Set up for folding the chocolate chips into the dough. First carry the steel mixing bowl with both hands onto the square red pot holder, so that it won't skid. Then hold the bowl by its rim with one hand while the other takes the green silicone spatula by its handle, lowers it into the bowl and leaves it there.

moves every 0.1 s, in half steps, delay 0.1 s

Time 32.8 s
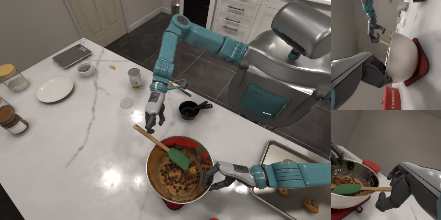C554 R488634327501587450457455422029t516516607i516577607m506544575e512603441 L530650281437569465574541447002t515462624i522447626m503443626e648634290

R557464554 L512470501t500514500i499483500m501487499
R560466557 L519452506t500518500i499481500m501484500
R560466557 L523442507t500517500i500482500m501484500
R557468554 L526438510
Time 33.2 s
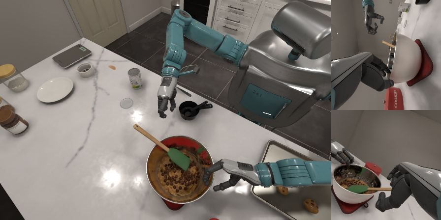C554 R499626338501586450457455422029t516516607i516577607m506543574e515603453 L532644281437569465574541447028t515475624i521432626m503431625e650630289

R554470551 L532438511e529460494
R542476541 L542436519i500498500
R529482529 L551436525
R517492513 L552438528
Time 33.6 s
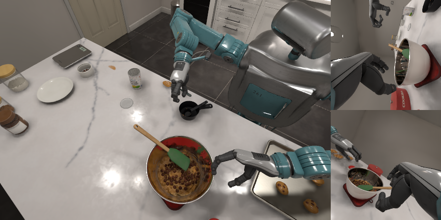C554 R510620348501586450456455422029t516516607i516577607m506543574e517606463 L539631284437569465574541447050t515486624i521421625m504421625e656622288

L550442527
R500500500 L541452523
L529468515
L514484508
